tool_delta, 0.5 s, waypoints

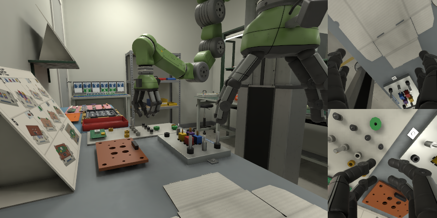R -68 127 694, 1 100 0, 85 -1 -52, 21, tips 19 -19 147, 18 18 147, -18 18 146, -18 -18 146. L 164 55 272, 0 100 0, -98 0 19, 126, tips 18 74 147, 18 -74 147, -18 -74 147, -18 74 147. Base. Camera 228, 0 16 99, 100 1 0

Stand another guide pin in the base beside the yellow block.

R514400516501500512501i500500500m500500500r500500500 L500500500500500501500 B499500500
